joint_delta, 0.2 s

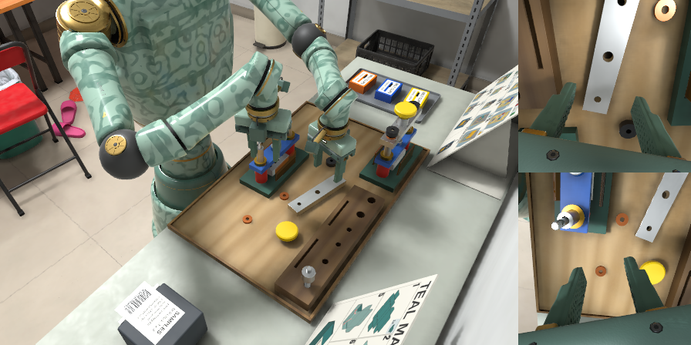R joints 70 32 -64 109 123 -133 10, 435 -122 175, -2 5 -100, 94 33 0, 42. L joints 66 -2 -61 60 90 -121 -13, 534 -1 83, 0 0 -100, -97 25 0, 60. Torso joints 356. Base. Camera 870 -676 822, -45 54 -71, 79 61 -4

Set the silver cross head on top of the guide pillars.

R452512531481464479360500 L489467491442446561454500 B500500500
